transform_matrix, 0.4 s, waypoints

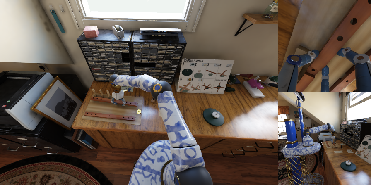R 453 454 47, 0 2 -100, -99 -15 0, 44, tips 0 -23 149, 30 20 149, -25 16 147. Base. Camera 14 171 783, 61 16 -78, 26 -97 0
matrix: 0.149 -0.989 -0.004 0.453 -0.989 -0.149 0.023 0.454 -0.023 0.001 -1.000 0.047; gripper: 0.044; thumb: 0.000 -0.023 0.149; index: 0.030 0.020 0.149; middle: -0.025 0.016 0.147
base: 0.000 0.000 0.000

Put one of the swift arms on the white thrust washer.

matrix: 0.149 -0.989 -0.005 0.453 -0.989 -0.149 0.025 0.454 -0.025 0.001 -1.000 0.057; gripper: 0.029; thumb: 0.000 -0.007 0.142; index: 0.030 0.016 0.149; middle: -0.018 0.006 0.144
